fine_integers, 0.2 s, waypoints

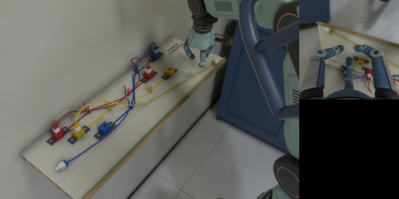R 390 -258 80, 6 -25 -97, 39 90 -20, 33, tips 0 -25 146, 21 12 147, -22 12 147. Base. Camera 65 558 728, 39 -60 -70, -84 -55 0
38967,-25808,7988,5898,29531,-3510,3321,0,-2456,14629,2123,1219,14677,-2156,1220,14688,0,0,0

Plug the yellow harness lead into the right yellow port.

38186,-30974,6797,4236,30403,-4329,3352,0,-2462,14627,2206,1278,14610,-2232,1230,14647,8,2,0
